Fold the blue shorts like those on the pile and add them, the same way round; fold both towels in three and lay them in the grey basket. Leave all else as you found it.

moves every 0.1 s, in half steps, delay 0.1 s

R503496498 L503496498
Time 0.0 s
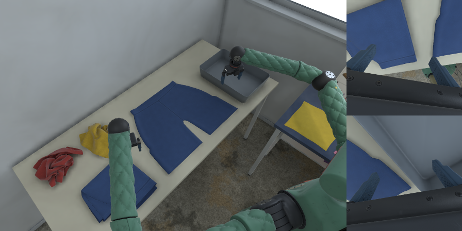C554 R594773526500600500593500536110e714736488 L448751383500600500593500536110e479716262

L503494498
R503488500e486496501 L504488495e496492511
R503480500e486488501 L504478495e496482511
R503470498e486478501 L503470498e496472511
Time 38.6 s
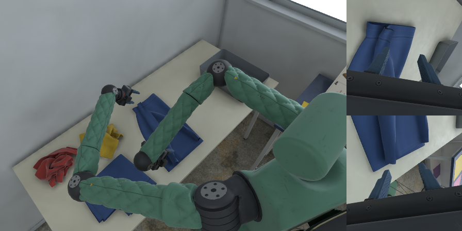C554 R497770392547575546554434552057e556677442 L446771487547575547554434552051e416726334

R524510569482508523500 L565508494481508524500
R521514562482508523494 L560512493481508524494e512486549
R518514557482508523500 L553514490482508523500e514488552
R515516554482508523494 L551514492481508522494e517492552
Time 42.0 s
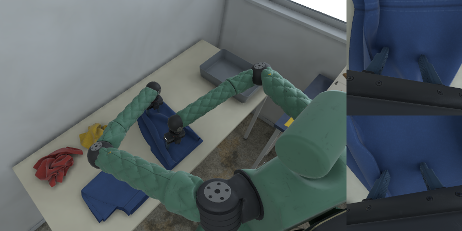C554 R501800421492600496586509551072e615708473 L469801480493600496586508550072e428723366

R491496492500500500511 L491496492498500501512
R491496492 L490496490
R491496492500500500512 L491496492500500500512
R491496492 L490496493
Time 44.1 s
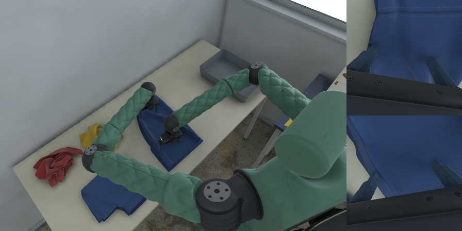C554 R496796419493600497585508552109e610705472 L462796476493600496587508549100e424720360

R530432530503482498500 L485432486502514496500e487476490
R531454534503476498489 L486454491500518497500e494486495
R529466548500470497500 L485468494500522497500
R526470558500466497497 L485474496500524497495
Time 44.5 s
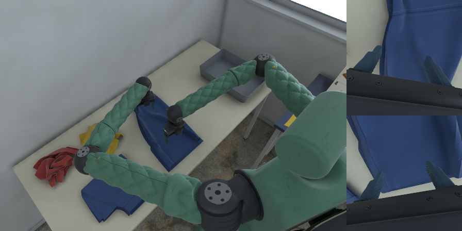C554 R502782426495600498577505563085e617695476 L458783474495600498592505538088e419713356

R526472568502464499500 L483476498499526498500
R523472575503466500497e532476509 L483476498499526498497
R520472580503466500500e525476506 L483476498500526497500
R517476582502466499500 L483478498502524499497
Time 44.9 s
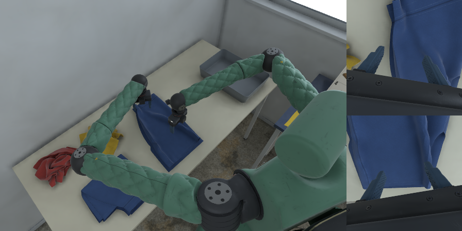C554 R507777441497600498558504581079e626689478 L454778473497600499598503520080e418711354

R511478589503464498500 L483482498500524500500
R506482585503466498495 L486486501499526498497
R501484584503466500500 L487486502500526497500
R497486580503466500497e494498499 L487488502502524499500
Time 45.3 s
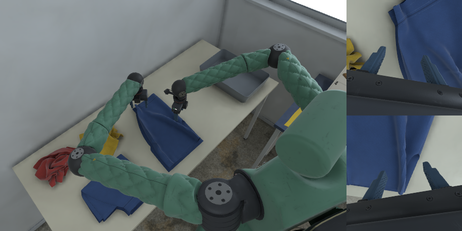C554 R510772459499600499535502594074e631685480 L450775473498600499600502501074e417708352

R489488573502466499500e478498497 L488490504500524500500
R480488567503464498497e471504494 L489490506499526498495
R474492555503466500500e462512493 L492492506500526497500
R466494548503466500500e456512491 L492494506502524499500
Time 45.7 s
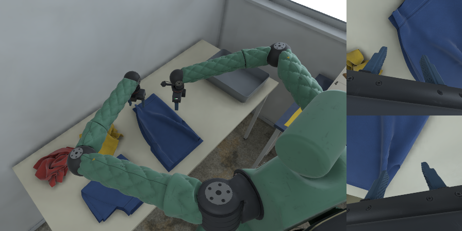C554 R507770476500600499509501600068e630683479 L447773475499600500598500482069e416707352

R462498543503464500500e444520489 L494498505500524500500
R460496540501466502495e443518488 L496494508500522500495e510502523
R458500541500466500500e441520484 L496498508500522500500e510498523
R458500544501466502500e432522483 L494496509501522502497
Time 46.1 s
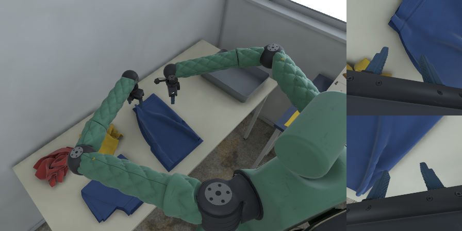C554 R498770486500600500483500598063e622684478 L445773476500600500593499464064e416707353

R455504544503466500500e432528479 L496498508501524502500
R452502546503464500495e426528475 L497496510500524500500
R453504548501466502500e420526473 L497498510500522500500
R451506552501466502500 L497502510500522500495
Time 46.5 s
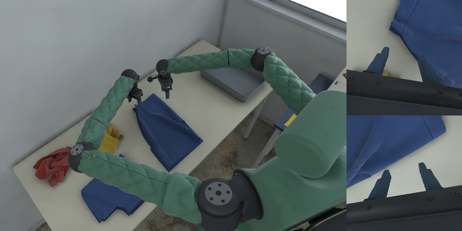C554 R488771496500600500457500590058e611687475 L444773479500600500586500448061e417705355

R448506551501466502500 L498502511501524502500
R449510548501466502496 L500504510501524502500
R458510541503472500500 L502504509500518500500
R473506528503480500500 L502502506500512500500
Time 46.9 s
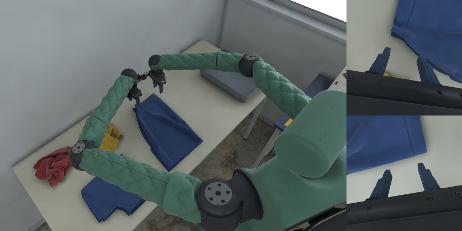C554 R476774508500600499435500576054e596691468 L443775481500600500575500434056e418706357

R488500514
hold
L504494499
hold
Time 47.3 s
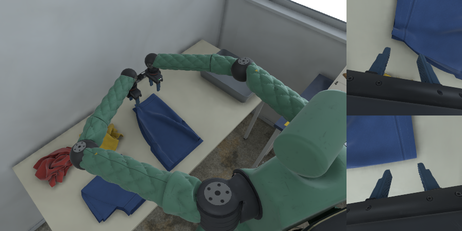C554 R472775512500600500429500570054e589693465 L443776482500600500571500430056e418706358

R503498498500500500500 L503498500
R500504497 L506504505
R502510499 L513510510
R504516499 L518516514
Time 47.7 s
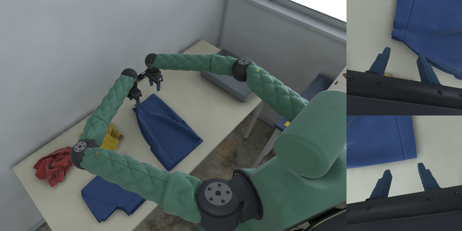C554 R472776512500600500429500570054e589694465 L443776483500600500571500430056e419706358

R506522498 L522522516
R505524496e463526478 L522524516
R503526498 L520526513
R504526499 L514526509
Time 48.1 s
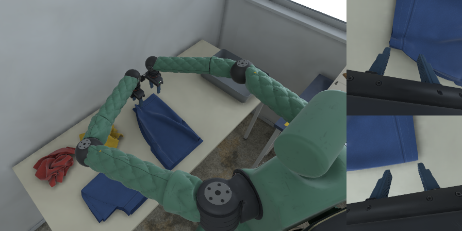C554 R472781512500600500429500570054e588696464 L447781486500600500571500430056e421709362

R505526496 L512526506
R505526496 L509526506
R503526498 L507526502
R502526499 L502526499
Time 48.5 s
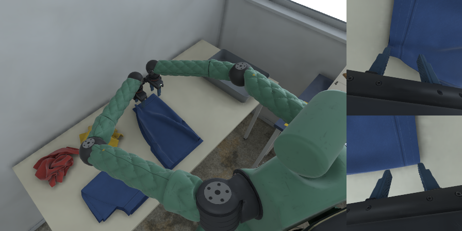C554 R473788512500600500429500570054e587700463 L449788488500600500571500430056e424713365

R502526496 L497528492
R502526496 L492526489e510514510
R502526496 L489526486
R503526498 L490526487
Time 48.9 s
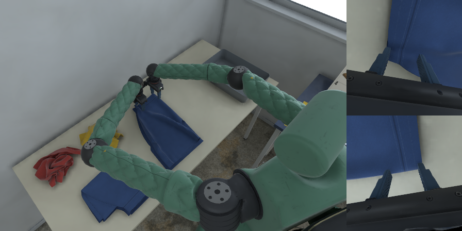C554 R472794512500600500429500570054e586704461 L448795487500600500572500430056e424715364

R503526498 L494528489
R502522496 L498522494
R503516498 L502516496500502500497
L503506498500502500509
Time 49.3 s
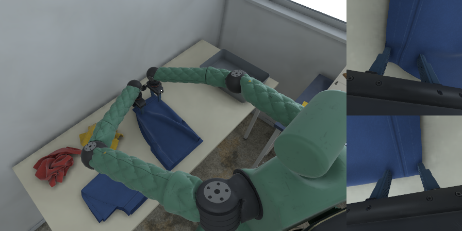C554 R472801512500600500429500570054e584709459 L446801485500600500571500430056e424717363

hold
hold
hold
hold
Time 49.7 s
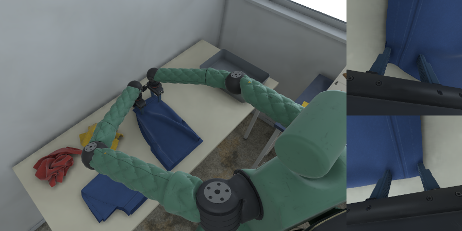C554 R472802512500600500429500570054e583709459 L446801485500600501571501429055e424718363

hold
R505498496500500500494 L503502498498500501494
R505498496500500500490 L503502498498500501490
R505498496
R505498496501500502492 L504502495499500498490
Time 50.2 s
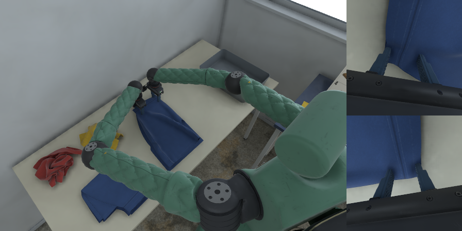C554 R472802511500600500429500570045e583709459 L446801485499600501571501429055e424718363

L504502495499500498492
R505498496500500500495 L505502496500500500490
L505502496500500500490
R505498496501500502494 L504502495497500500490
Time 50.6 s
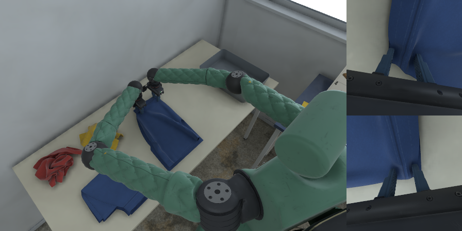C554 R473802511500600500429500570033e584709459 L447801485500600501571501429036e424718363

L504502495
R506498498500500500493 L506502495500500500490
R506500495 L505504494500498500490
R505500496500500500494e472508479 L504504495499500498490
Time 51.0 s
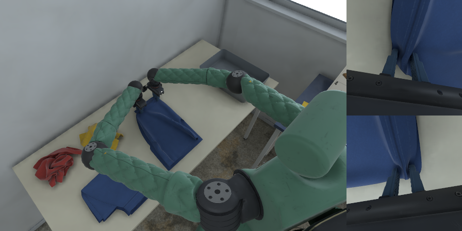C554 R473801511500600500429500570021e585709460 L447801485500600501571501429027e424718362

R506500498e473508480
R506500498503500500493 L504504495498500501490
L504504495498498501490
R506500498500500500493 L502504496500500500493
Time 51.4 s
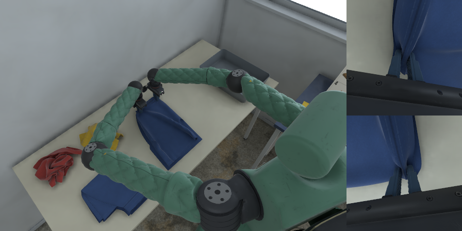C554 R473801510500600500429500570013e585708460 L447801484500600500571500429013e424718362

R506500498 L504504495
R507504500 L504504495498500501493
R508502501 L504506495498500501494
R508502501 L504504495500500500495
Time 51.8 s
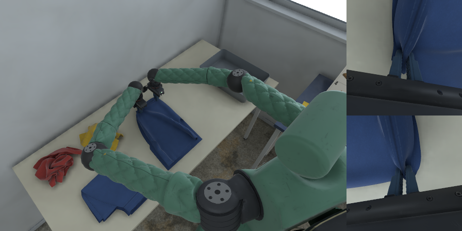C554 R473801510500600500429500570008e585708460 L448801484500600500571500430011e424718362

L504504495500500500495
hold
R508502501
hold
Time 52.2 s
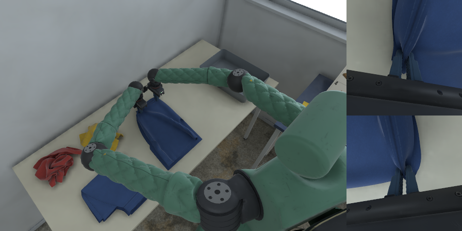C554 R473801509499600500429500570008e586708461 L448801484500600501571501430010e424718362

hold
hold
R508492501 L504494495
R510478500 L505482494
R510464497 L505466494
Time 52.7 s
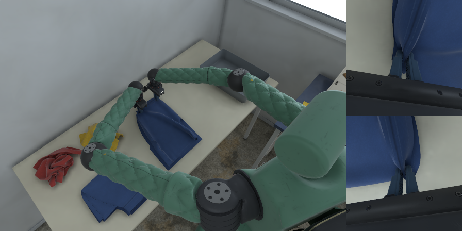C554 R474800510499600500429500570008e586707461 L448800484500600501571500430010e424718362

R511452494 L507452492e499482508
R511446492 L509446488
R514446492 L510448487
R514448489 L512450489
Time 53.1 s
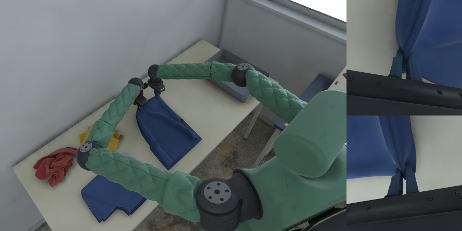C554 R475791508499600500429500570008e591702465 L450791482500600501571500430009e421714360

R517450490e500480503 L513452488
R520452487 L515454484
R521452484 L518454481
R524452482 L520454480
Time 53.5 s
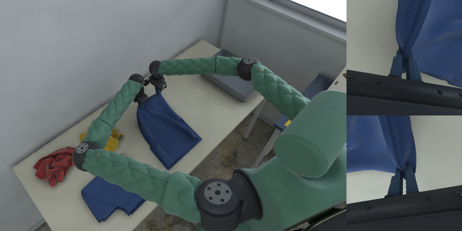C554 R478782505499600500429499570008e597695469 L452782479500600501571500430009e419710358

R524454479 L522454479
R522462483 L520462483
R517472490 L515474486
R511484494 L508486491
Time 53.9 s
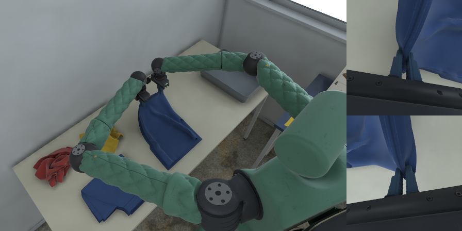C554 R482773501499600500429499570008e603690472 L456774476500600501571500430009e417707355

hold
hold
hold
R512484493 L510482490e504494512
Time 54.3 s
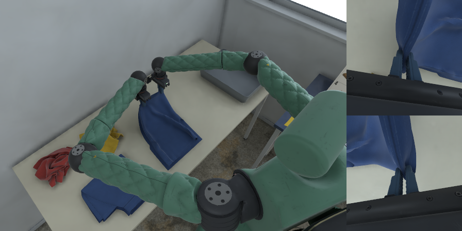C554 R482773501500600500429500570008e604690472 L457773475500600500571500430009e417707355

R522468486503502500500 L518466484
R530450477e518476507 L526450475501502502500
R537440470501504502500e523472510 L532442469502504503500
R540434467501504502500e530470510 L535434466e501496504
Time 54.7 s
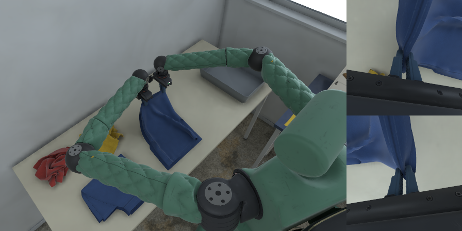C554 R486766497499600501429499571008e609685474 L460766472500600501570501429009e416704353

R540436467501504502500e530474510 L535436466500504503500e497484500
R539436468503504500500e529472506 L533436468501504502500e496476498
R539440468503504500500e526474505 L533438468501504502500e497480500
R539436466e526472505 L533436468
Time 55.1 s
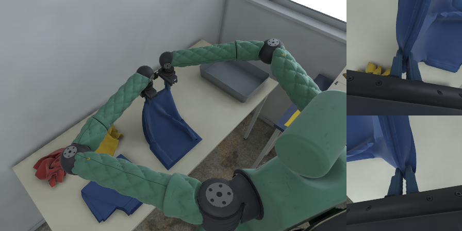C554 R494753490497600503432496573008e620676477 L467753465498600503568503427009e414699349

R541434464501504502500e526472505 L535434466500504503500
R541436464501506502500 L535436466501504502500
R541438464503504500500 L535436466501504502500
R541440464503506500500 L533440468502504503500
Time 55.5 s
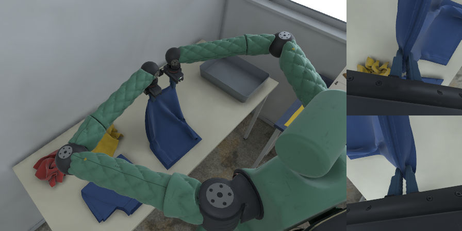C554 R502740482496600504434494575008e629668479 L474740458497600504566505425009e412694347

R541440464503506500500 L533440468502506503500
R541438464504506502500e527470500 L535438466502508503500
R541440462504508502500e526466498 L536440465502508503500
R543440460504508502500e528466497 L535440464502506503500
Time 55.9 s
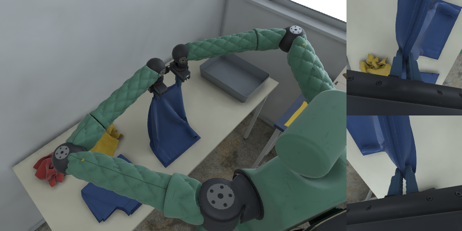C554 R510728475495600507437491577008e638661479 L481728451495600507562508422009e411690346

R543442460503508500500 L534440465502506503500
R541440462503508500500 L533440468502508503500e502478509
R541440462504506502500e525474496 L533438468502508503500e502474509
R540440463504506502500e525470496 L532438469502506503500e503478510
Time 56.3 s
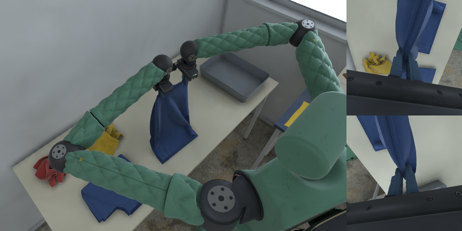C554 R518716466494599510442488580008e646653478 L488717444494599510558512419009e411685345

R540434463504508502500e524466495 L531434472502508503500e503474510
R538440461504510502500e520472493 L527440472502510503500
R536436465504512502500e518468491 L525436476502510503500
R534434465504512502500e517464490 L523434478505512504500
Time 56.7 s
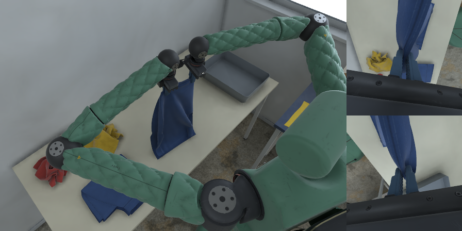C554 R525703458492599513447485583008e653645477 L494704438493599513553515416009e411679346

R532434466504514502500 L524430479505514504500
R532432466504514502500 L523430480505514504500e503468508
R532434469506514501500 L522434483504512505500e505444504
R526444475504512502500 L518444487502510503500e503454500
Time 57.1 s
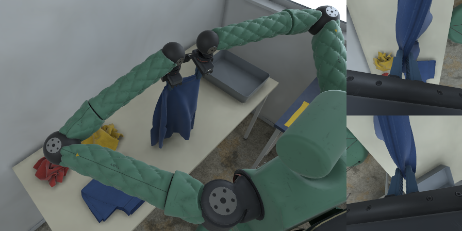C554 R531690451491598517456481588008e658636474 L498690434492598517544519412009e411672347

R520460480503508500500 L513458490503508500500e505478504
R511476492 L508474497
R505492496 L503490498
hold
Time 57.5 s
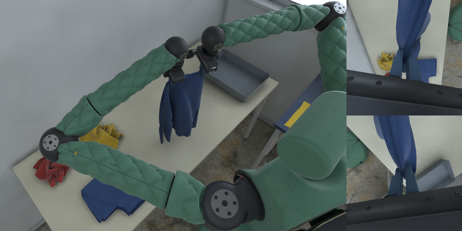C554 R534683448492598519460479589008e660630472 L500683433492598519540521411009e412664346

hold
R506496498
hold
hold
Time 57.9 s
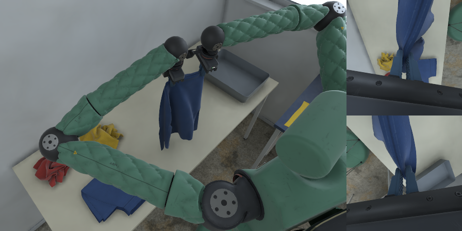C554 R534683448492598519460479589008e660630472 L500683433492598519540521411009e412664346

hold
hold
hold
hold
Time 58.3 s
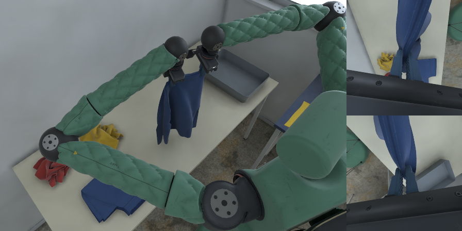C554 R534683448492598519460479589008e660630472 L500683433492598519540521411009e412664346

hold
hold
hold
hold
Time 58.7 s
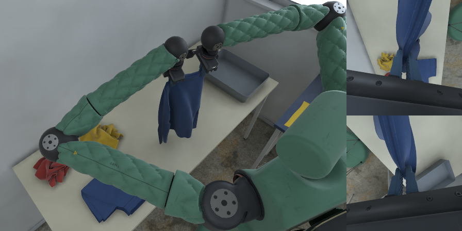C554 R534683448492598519460479589008e660630472 L500683433492598519540521411009e412664346

hold
hold
hold
hold
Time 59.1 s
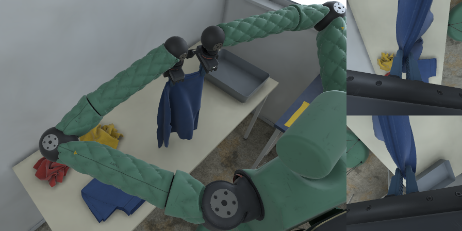C554 R534683448492598519460479589008e660630472 L500683433492598519540521411009e412664346

hold
hold
hold
hold
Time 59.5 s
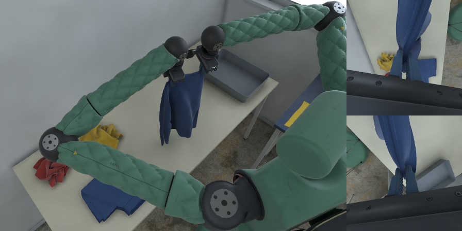C554 R534683448492598519460479589008e660630472 L500683433492598519540521411009e412664346

hold
hold
hold
hold
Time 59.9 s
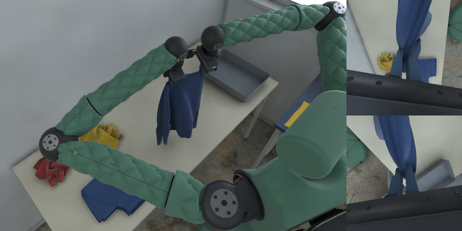C554 R534683448492598519460479589008e660630472 L500683433492598519540521411009e412664346

hold
hold
hold
hold
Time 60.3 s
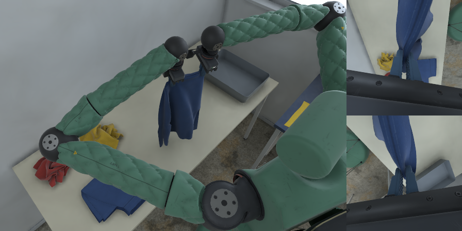C554 R534683448492598519460479589008e660630472 L500683433492598519540521411009e412664346

hold
hold
hold
hold
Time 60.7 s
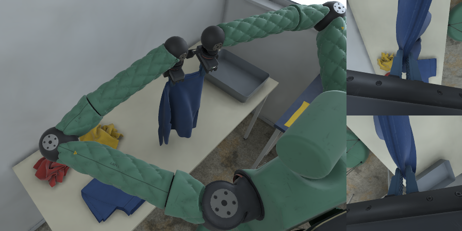C554 R534683448492598519460479589008e660630472 L500683433492598519540521411009e412664346

hold
hold
hold
hold
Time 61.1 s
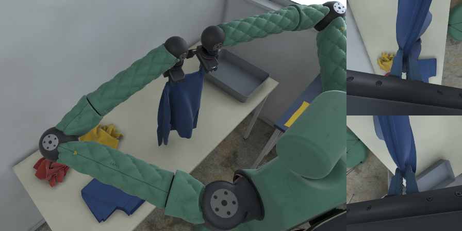C554 R534683448492598519460479589008e660630472 L500683433492598519540521411009e412664346

hold
hold
hold
hold
